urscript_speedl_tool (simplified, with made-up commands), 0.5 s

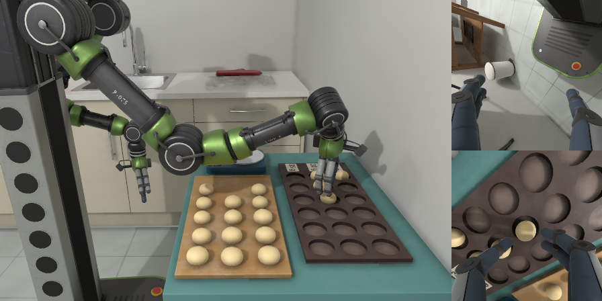R 259 446 849, 0 100 0, -50 0 -86, 45, tips 0 -32 145, 12 31 147, -12 31 147. L -308 638 1163, 20 76 -62, -24 65 72, 126, tips 0 75 145, 12 -74 147, -12 -74 147. Base. Camera 1351, -1 38 93, 100 2 0

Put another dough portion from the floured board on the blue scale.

right: speedl(in_tool([-0.156, 0.050, -0.040, 0.00, 0.00, 0.00]), a=5)
right: rq_move(141)
right: set_thumb([0.000, -0.002, 0.002])
right: set_index([0.000, 0.000, 0.000])
right: set_middle([0.000, 0.000, 0.000])
left: speedl(in_tool([0.000, 0.000, 0.000, 0.00, 0.00, 0.00]), a=5)
left: rq_move(0)
left: set_thumb([0.000, 0.000, 0.000])
left: set_index([0.000, 0.000, 0.000])
left: set_middle([0.000, 0.000, 0.000])
set_base([0.000, 0.000, 0.000])
